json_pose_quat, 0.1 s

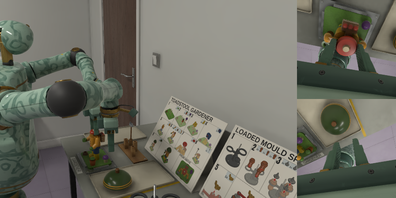R 410 -255 197, 0 0 -100, -18 -98 0, 27. L 400 11 155, 1 0 -100, 9 -100 0, 43. Base. Camera 194 -1164 654, 35 89 -29, 93 -37 1
{"right": {"position": [0.410, -0.255, 0.197], "rotation": [0.001, -0.996, 0.092, -0.001], "gripper": 0.027}, "left": {"position": [0.400, 0.011, 0.155], "rotation": [0.000, 0.999, 0.047, 0.003], "gripper": 0.043}, "base": [0.000, 0.000, 0.000]}

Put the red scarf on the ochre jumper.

{"left": {"position": [0.400, 0.012, 0.146], "rotation": [0.001, 0.999, 0.047, 0.004], "gripper": 0.033}}
